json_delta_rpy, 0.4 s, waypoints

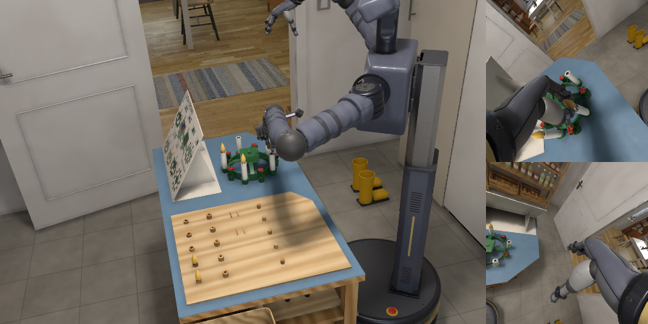R 481 -167 480, 0 0 -100, 100 0 0, 96, tips 15 -12 123, 21 106 124, 4 106 125, -13 107 122, -28 104 102. L 438 142 132, 0 0 -100, -60 80 0, 9, tips 15 -33 124, 25 -60 126, 6 -55 125, -10 -43 56, -22 -42 51. Base. Camera -154 1746 1161, 35 -77 -54, -93 -36 -8

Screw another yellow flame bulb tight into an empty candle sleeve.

{"right": {"position": {"x": -0.6, "y": -0.8, "z": 0.1}}, "left": {"position": {"x": 0.0, "y": -0.1, "z": 0.9}, "grip": 0.00, "thumb": {"thumb_x": 3.0, "thumb_y": -9.2, "thumb_z": -2.1}, "index": {"index_x": -2.2, "index_y": 8.9, "index_z": -3.1}, "middle": {"middle_x": 0.0, "middle_y": 1.2, "middle_z": -0.4}, "ring": {"ring_x": -0.1, "ring_y": -0.3, "ring_z": -0.1}, "little": {"little_x": 0.7, "little_y": 1.0, "little_z": 0.8}}, "base": {"forward": -0.2, "left": 0.0, "turn_left": 0.0}}
